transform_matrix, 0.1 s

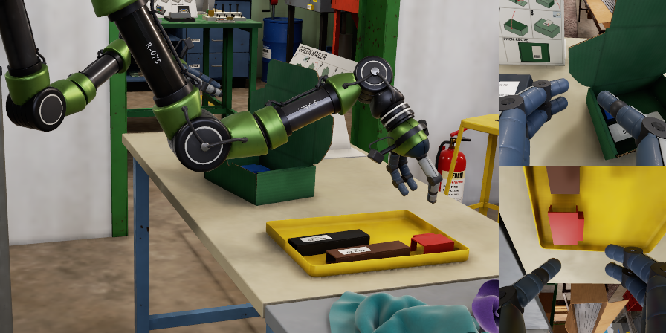R 607 -498 925, 37 -4 -93, 15 99 1, 48, tips 0 -33 145, 12 33 146, -12 33 147. L 628 193 1010, 79 -39 -47, -44 -90 0, 32, tips 0 25 145, 12 -23 146, -12 -24 147. Base. Camera -621 -1474 1384, 61 74 -26, 78 -63 3
right matrix: -0.916 0.153 0.370 0.607 0.147 0.988 -0.043 -0.498 -0.372 0.015 -0.928 0.925; gripper: 0.048; thumb: 0.000 -0.033 0.145; index: 0.012 0.033 0.146; middle: -0.012 0.033 0.147
left matrix: 0.428 -0.437 0.791 0.628 -0.204 -0.899 -0.387 0.193 0.880 0.004 -0.474 1.010; gripper: 0.032; thumb: 0.000 0.025 0.145; index: 0.012 -0.023 0.146; middle: -0.012 -0.024 0.147
base: 0.000 0.000 0.000

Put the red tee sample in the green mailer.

right matrix: -0.901 0.264 0.345 0.612 0.249 0.965 -0.087 -0.540 -0.356 0.007 -0.934 0.924; index: 0.012 0.032 0.146
left index: 0.012 -0.024 0.146
